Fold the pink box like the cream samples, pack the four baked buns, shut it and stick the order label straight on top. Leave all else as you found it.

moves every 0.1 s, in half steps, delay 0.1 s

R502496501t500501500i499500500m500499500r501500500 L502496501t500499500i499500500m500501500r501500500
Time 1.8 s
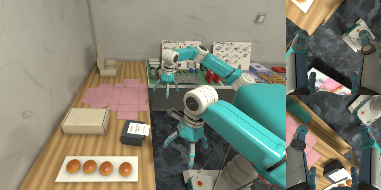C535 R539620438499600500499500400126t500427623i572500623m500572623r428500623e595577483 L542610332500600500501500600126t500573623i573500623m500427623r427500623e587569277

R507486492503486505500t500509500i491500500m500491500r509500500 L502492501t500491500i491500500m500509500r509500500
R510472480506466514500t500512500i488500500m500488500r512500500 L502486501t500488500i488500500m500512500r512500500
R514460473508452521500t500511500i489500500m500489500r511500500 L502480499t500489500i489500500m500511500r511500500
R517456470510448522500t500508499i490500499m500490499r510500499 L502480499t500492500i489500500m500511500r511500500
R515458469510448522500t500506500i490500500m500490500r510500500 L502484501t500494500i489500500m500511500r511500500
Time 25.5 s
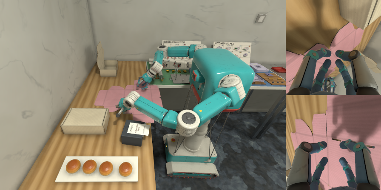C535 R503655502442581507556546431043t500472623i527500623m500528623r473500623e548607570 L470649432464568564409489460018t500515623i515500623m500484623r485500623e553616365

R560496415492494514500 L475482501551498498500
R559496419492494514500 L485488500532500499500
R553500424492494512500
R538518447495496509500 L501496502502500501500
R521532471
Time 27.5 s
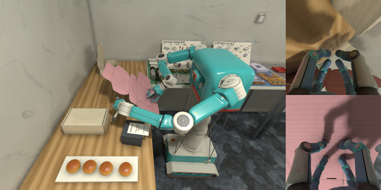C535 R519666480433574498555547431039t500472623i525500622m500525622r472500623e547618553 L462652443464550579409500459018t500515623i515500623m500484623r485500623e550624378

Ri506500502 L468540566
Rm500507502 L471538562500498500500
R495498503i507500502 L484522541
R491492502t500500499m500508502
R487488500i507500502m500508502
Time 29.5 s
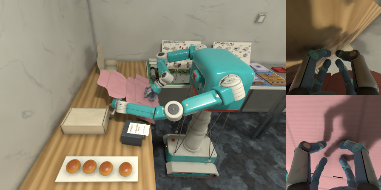C535 R515663479438578498558544432043t500471623i524500623m500528623r471500623e546615552 L456660455464550579409500458018t500515623i515500623m500484623r485500623e545624395

R495500503i502500500
Ri503500500m500500501
R497498503i504500500m500501501
R499498504i504500500
R499498504501502498500t500501500i502500500m500500501r502500500
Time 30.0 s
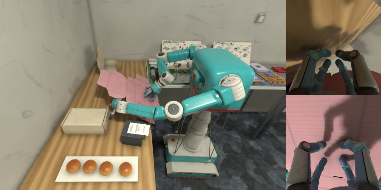C535 R515662479437578498558545432043t500471623i527500623m500528623r471500623e546615553 L456660455464550579409500458018t500515623i515500623m500484623r485500623e545624395

R497498503501502482500
R495498503500502465500r501500500
R493500502500502458500
R493500502500502456500m500501500
R494502500502500457500
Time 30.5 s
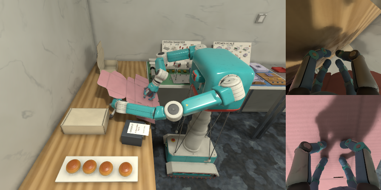C535 R514663479463593499567526431042t500472623i528500623m500527624r472500623e545613552 L456660455464550579409500458018t500515623i515500623m500484623r485500623e545624395

R494506500502500457500
R496510501501500454500
R496514501500500458500
R500514500499500475500
R504514501501500490500
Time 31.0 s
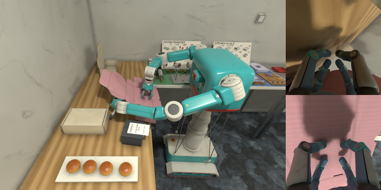C535 R513663479495600499572503431043t500472623i528500623m500528624r472500623e545612546 L456661455464549579409500458018t500515623i515500623m500484623r485500623e545624395

hold
Rr500500501
R504514501t500504500i495500500m500493499r504500500
R502518501t500511500i488500500m500487499r511500500
R499522502m500487499
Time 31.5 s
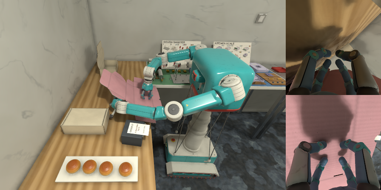C535 R512664479496600500572503431035t500475623i524500623m500523623r475500623e545612546 L456660455464549579409500458018t500515623i515500623m500484623r485500623e545624395

R500524500t500510501i488500500m500488500r511500501
R500524500t500510501i489500500m500494500r510500501 L502494501499500498500
R500522500t500509501i495500500m500495500r509500501 L515482498497500489500
Rt500504500i495500499m500495499r505500500 L528472496497500482500
R501516502m500498499r501500499 L537468496496502478500
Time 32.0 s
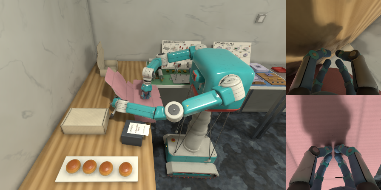C535 R511665479496600500572503431009t500489623i511500623m500511623r489500623e545613545 L459658455467552579409506458018t500515623i515500623m500484623r485500623e546624391

Rt500511494i482500490m500483491r515500491 L536468498497502476500
R500516500t500518488i472500480m500473481r525500482 L534466497496500478500
R501518498t500521485i469500474m500470474r529500476 L536468498496500478500
R499518498t500518487m500472476 L536468498497502476500
R496516499i472500477m500473477r526500479 L532472499496502478500
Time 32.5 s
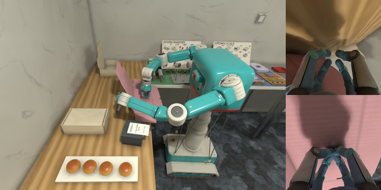C535 R511666480497600500572502431000t500494619i505500620m500506620r495500620e545613545 L469650454480560578412524459016t500515623i515500623m500486623r485500623e546619383

R496514499t500517488r525500479 L518482497498500487500
R496512499501500504500t500497502i499500500m500499500r499500501 L507492498
R500510500500500523500t500505497i487500492m500487492r511500493
R504510501500500537500t500514490i476500482m500477482r522500483 Lm500498501
R506510502500500527500t500517487i473500478m500473478r526500478
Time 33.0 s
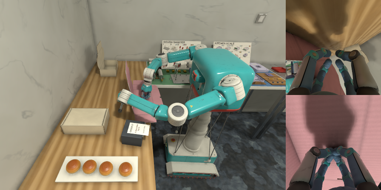C535 R510666479483599499572512431000t500493620i506500620m500506620r494500620e545614548 L471648454483562577413528459016t500515623i515500623m500486623r485500623e546618382

R501510502t500516488i474500479m500474479r525500480 Lm500497501
hold
R500498500500500500500t500516488i474500478r525500479 Lm500498500
Lm500498500
Rm500473478
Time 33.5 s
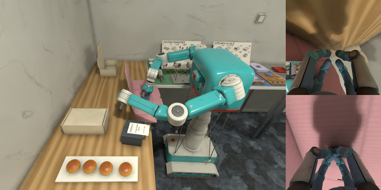C535 R510666479480598499571514431000t500494620i505500620m500506620r495500620e545613548 L471648454484562577413528459017t500515623i515500623m500485623r485500623e546618382

hold
Rt500515488m500474478
Rt500513490i477500481m500476481r522500482
Rt500507495i484500489m500484489r514500490
R502502501t500501499i493500496m500493496r505500497
R502508501t500495501i502500500m500502500r497500501 Lm500499500
R502516499501500502500
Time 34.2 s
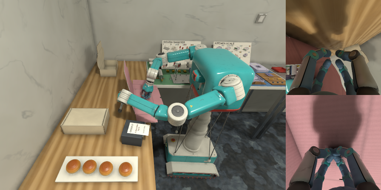C535 R510666479480598499571514431002t500491620i506500620m500507620r493500620e545613548 L471648454484562577413528459018t500515623i515500623m500484623r485500623e546618382

R504516499501500519500i502500501m500502501
R508514500501498538500t500503498i496500498m500496498r505500497
R510512501501498548500t500514492i483500488m500484489r518500487
R512512501499500548500t500522485i474500476m500474477r529500474 L506496502498502499500
R512510501499500548500t500518489i476500480m500477481r525500479 L529496508490510491500
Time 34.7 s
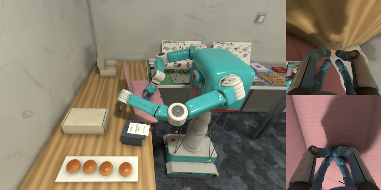C535 R511666479450587499563535431000t500493619i505500618m500506618r494500619e546615552 L472648454484562577413528459017t500515623i515500623m500485623r485500623e546618382

R510510503499500546500t500510494i485500489m500485490r516500488 L554494516482518482500
R508510502500500529500t500503498i493500496m500493497r507500496 L567498520475518478500
Rt500497501i502500501m500503502r498500501 L567504520471512479500
R503512503t500495502i505500503m500506503r496500502 L561516520464500481500m500499501
L555520518461488484500
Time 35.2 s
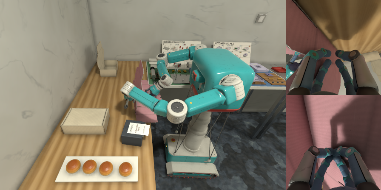C535 R511666479433574498554548431002t500490620i506500619m500506618r491500620e547617552 L488650458504579561415535460018t500515623i515500623m500484623r485500623e544612383

Rt500498501 L546520513465472486500
Rt500509495i492500494m500493495r512500492 L535516508472462488500e498478491
Rt500519488i481500483m500481484r525500480 L520508504485472494500i501500501m500500499
Rt500522484i476500476m500477477r528500474 L504498499496490499500m500501499
Rt500513490i482500485m500483486r520500484 L478486489512508503500
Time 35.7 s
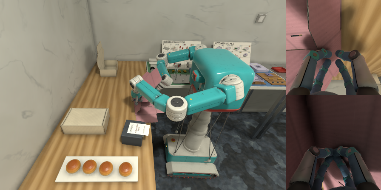C535 R511666479433574498554547431000t500494619i505500617m500505617r494500618e546617552 L495654459500590544429531437017t500515623i513500622m500485623r485500623e543608382

Rt500506496i490500493m500491494r511500493 L454476478523520507500i503500501
Rt500499500i499500500m500499501r502500500 L439480472527510506500i503500501
Rt500495502i505500503m500506504r495500503 L432490476526494505500
Rt500496502 L431504478521486506500i501500500
L433516478519484506500
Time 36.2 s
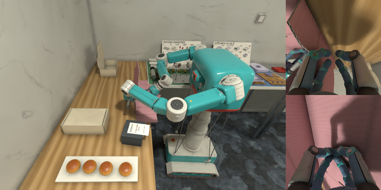C535 R511666479433574498554547431003t500489620i506500618m500506618r490500620e546617552 L479651453497579562425539446017t500515623i516500623m500485623r485500623e543612384

Rt500509496i492500495m500493495r511500493 L439528480517484505500i499500500m500500501
Rt500518488i481500484m500482484r525500481 L445534482513486506500
Rt500521484i476500477m500477478r529500475 L466524488507490504500
Rt500513491i482500486m500483487r520500485 L489508495501496502500
Rt500506496i490500493m500491494r511500493
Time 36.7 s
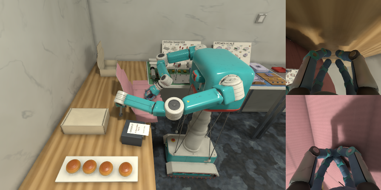C535 R511666479433574498554547431000t500494619i505500617m500505616r494500618e546617552 L468657450488572569429542443017t500515623i515500623m500485624r485500623e543615390

Rt500499500i498500500m500499500r502500499 Lm500500499
Rt500495502i505500504m500506504r495500503
Rr495500503
hold
Rt500505498i497500498m500498499r506500497
Rt500515491i485500488m500486489r521500485
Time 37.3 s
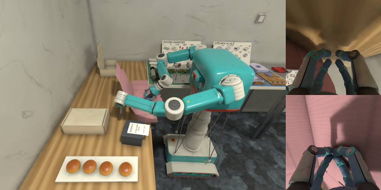C535 R511666479433574498554547431004t500489621i506500619m500506618r489500621e546617552 L468657450488572568429542443017t500515623i515500623m500485623r485500623e543615390

Rt500522484i476500476m500477477r531500473
Rt500518487i477500479m500479480r526500478
Rt500510493i485500488m500486489r517500488
Rt500504497i493500495m500493496r509500495
R503510503t500499500i499500500m500500501r501500500 Lt500502500i502500500m500498500r498500500
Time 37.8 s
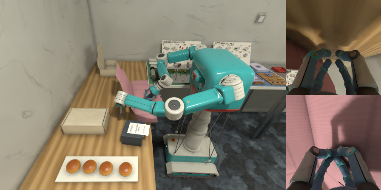C535 R511666479433574498554547431000t500494619i505500617m500505617r494500618e546617552 L468657450488572568429542443017t500515623i515500623m500485623r485500623e543615390

R501494502t500496501i503500502m500504502r498500501 L503490470495498503500t500510500i510500500m500490500r490500500
R495470503501500498500t500489502i512500504m500513504r489500503 L504478428488496505500t500516500i516500500m500484500r484500500e512482437
R487462502501498488500t500484503i520500505m500521505r481500504 L510470403483496508500
R481470507503498476500t500485503i519500504m500519504r481500504 L519466406483496510500
R476486510502498465500i513500502m500512503r488500502 L539468424483496510500
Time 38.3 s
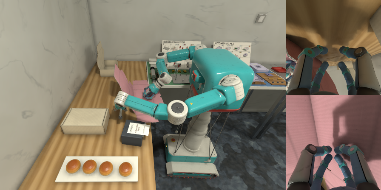C535 R509661480438579498558544432026t500480622i519500622m500520621r481500622e545613553 L469653434483577561429533438045t500530623i529500623m500471623r471500623e547611374

R472494509501496461500t500497501i505500501m500505501 L562466443481496509500
R472494511502496459500i501500500m500501500r499500500 L587470467481496509500
R474494511502496459500i499500500m500499500r501500500 L601476488481496507500e552466423
R472496511502496457500 L607486506481496507500
R472498511502496457500 L607494519483496508500
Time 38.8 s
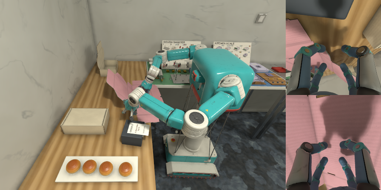C535 R502661483472596499573521435039t500474623i527500623m500527623r473500623e544609550 L489646423474585545430516430049t500532623i531500623m500469623r468500623e560604352

R474500509502496463500i499500500m500499500r501500500 L605504533483496508500
R479506508503496470500t500501500i499500500m500499500 L600506542481494507500
R488514507502498480500i499500500m500499500r501500500 L593510554479494506500
R495522503i498500500m500498500r501500500 L585516565479492506500
R499528502i499500500 L581518574479492508500
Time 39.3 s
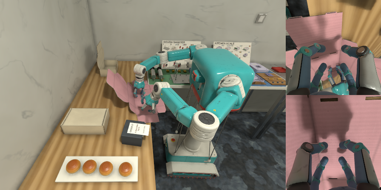C535 R498663485500600500578500437037t500475623i526500623m500526623r475500623e544609540 L515649433465589528433497425049t500532623i531500623m500469623r468500623e560603353

R501530502m500499500 L575518578477490508500
R501522502500500500500 L573520580477490508500
L573524580477490508500
L571524579477490508500e447518647
L570522581477490506500e456488658
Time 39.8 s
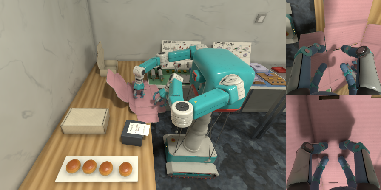C535 R497666484499600500578500437036t500475623i525500623m500525623r475500623e544610540 L535655454456590505441476423049t500532623i531500623m500469623r468500623e543609384

Ri499500501m500500501 L548514556484494506500e474476617
L520504523e491486552
hold
L498498499501500498500
hold
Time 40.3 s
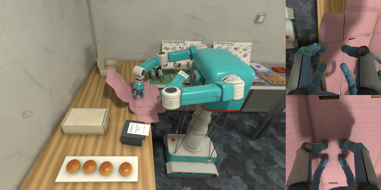C535 R497666484499600500578500437036t500475623i525500623m500525623r475500623e544610540 L543657463453588495445466423049t500532623i531500623m500469623r468500623e539606399

L499516510501498498500e499494512
Ri498500501r501500501 L501536525e499496533
L499546533500496500500e500508542
L498544529500496500500e503524532
Rm500500501 L487526517
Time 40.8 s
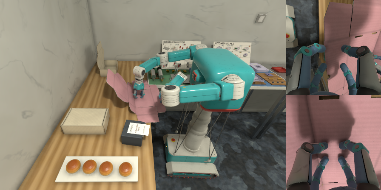C535 R497666484499600500578500437035t500475623i525500623m500525623r475500623e544609540 L543665468453588494447466422049t500532623i531500623m500469623r468500623e539607407

L476502505
L471472500501500498500
L473448498502500494500
L466436496502500492500m500501500
L452436492503500488500m500502500
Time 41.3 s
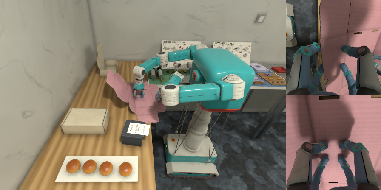C535 R497666484499600500578500437035t500475623i525500623m500524623r475500623e544609540 L538661469456590494446469422052t500532623i534500624m500467623r468500623e539602403

L441448489505500483500i497500499m500503500
Rm500500501 L432462482509502482500m500504500
L428478477514504481500i496500499
L425494470517504478500i496500499m500505499e512518439
L428512469516502475500m500505499e512530451
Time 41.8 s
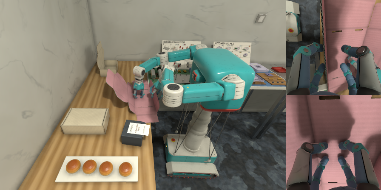C535 R497666484499600499578500437035t500475623i524500623m500524623r475500623e544609540 L523651466471596503440485421052t500532623i533500623m500467624r468500623e540599390

L432526470514502479500i496500499
L450524479510502486500m500499500
Lt500502500i498500500m500497500r498500500
L515492498t500510500i508500500m500488500r490500500
L549474502t500518500i519500500m500481500r482500500
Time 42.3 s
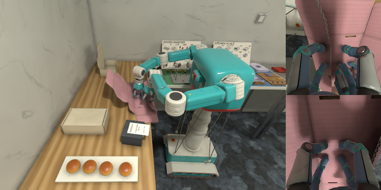C535 R497666484499600499578500437035t500475623i524500623m500524623r475500623e544609540 L513655461485598512439500421051t500533623i532500622m500468623r467500623e542603385

Rm500501501 L574468503499500502500t500516500i523500500m500483500r483500500
L581470501497500503500i521500499
L568466482494500500500i509500500r495500500
L545460459493500496500i500500501
L525470430490500491500i495500501
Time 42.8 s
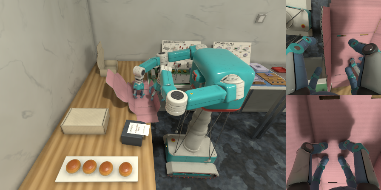C535 R497666484499600499578500437035t500475623i524500623m500524623r476500623e544609540 L531647459483598509439497421086t500550623i556500623m500450623r450500623e543598381

L509486407489500486500m500499500
L500496394490498485500
L498498391490498485500
Rm500502501 L499498425493500490500
L499498468495500494500
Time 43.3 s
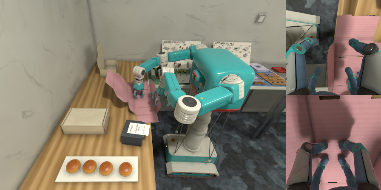C535 R497666484499600500578500437035t500475623i524500623m500524623r476500623e544609540 L533644434495600500439497420087t500550623i551500623m500450623r450500623e552595362

hold
hold
Ri499500500
hold
L496500501
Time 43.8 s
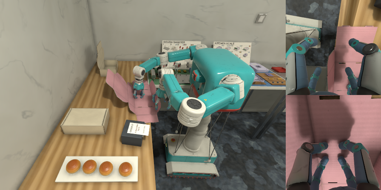C535 R497666484499600500578500437035t500475623i524500623m500524623r476500623e544609540 L533644432496600499439497421087t500550623i551500623m500450623r450500623e552595362

L494500500
L496500501
L498500501
hold
hold
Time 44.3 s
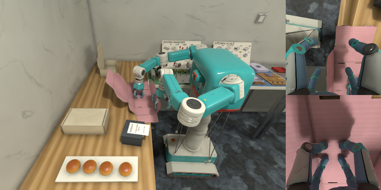C535 R497666484499600499578500437035t500475623i525500623m500524623r476500623e544610540 L533644432496600499439497421087t500550623i551500623m500450623r450500623e552595362

L497524503
L494550505
Rm500503502 L494562507500502500500
L494560507
L494558507
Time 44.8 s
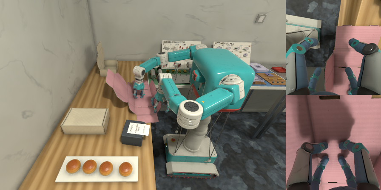C535 R497666484499600499578500437035t500475623i525500623m500524623r476500623e544610540 L532654433496600499439497421087t500550623i551500623m500450623r450500623e551602363

Rr500500501 L488556505
Rr500500501 L468534503
Ri499500501r500500501 L446510501
Rr500500501 L437500502
Rr500500501 L440500507500500500500
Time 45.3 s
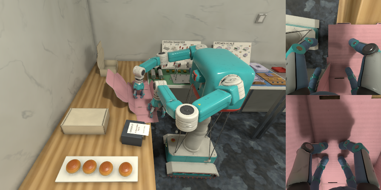C535 R497666484499600499578500437035t500475623i524500623m500524623r476500623e544610540 L523664434496600499439497421088t500550623i551500623m500449623r450500623e550606367

Rr499500500 L448498522
Rm500504501r499500500 L458498538500500500500
Rr499500500 L475500551e477498552
Rr500500501 L486500561
Rr500500501 L491498566
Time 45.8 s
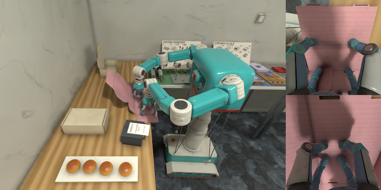C535 R497666484499600500578500437035t500476623i524500623m500524623r475500623e544609540 L513664443497600500438497421087t500550623i551500623m500450623r450500623e544606379

L493498554
L493500496
L493500431
Rm500504502 L494498398
L494498398
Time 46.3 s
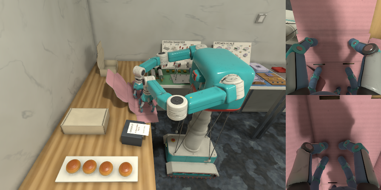C535 R497666484499600500578500437035t500476623i524500623m500524623r475500623e544609540 L511664441496600499438497421087t500550623i551500623m500450623r450500623e546606375

L483498410
L470500425
L448500451
L428500477
L415498492
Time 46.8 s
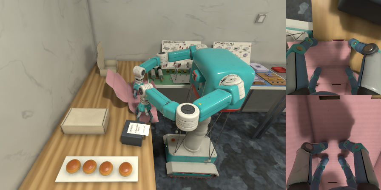C535 R497666484499600500578500437035t500476623i524500623m500524623r475500623e544609540 L502664422496600500438497421087t500550623i551500623m500450623r450500623e549605367

L420498497t500505500i504500500m500495500r495500500
L449498512t500513500i513500500m500487500r487500500
Ri500500501 L479500529t500522500i521500500m500479500r479500500
L493500538t500517500
L500498535i510500499e489494524
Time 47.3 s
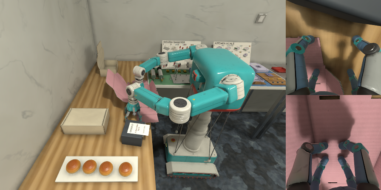C535 R497666484499600500578500437035t500476623i524500623m500524623r475500623e544609540 L489664425497600499438497421120t500567624i567500624m500434624r434500624e544605378

Rm500505502 L520498523t500503499
L545500509t500501500m500499500r499500500
L556500500
L558500500
L559502505t500499500r502500501
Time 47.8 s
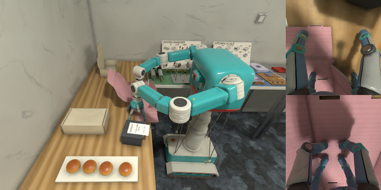C535 R497666484499600500578500437035t500476623i524500623m500524623r475500623e544610540 L497664429496600499439497421126t500573623i572500623m500427623r426500622e546605373

L558502509
L549500516
L536500525r502500501
L520500537r502500501
L507500546r502500501
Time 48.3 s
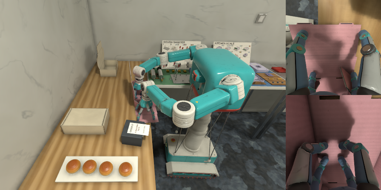C535 R497666484499600500578500437035t500476623i524500623m500524623r475500623e544610540 L510664433496600499439497421126t500572623i572500623m500427623r427500623e547606372

L498498551
L496498551
L495500553
L493498554r497500499
Ri501500501 L491498554m500498499r496500498
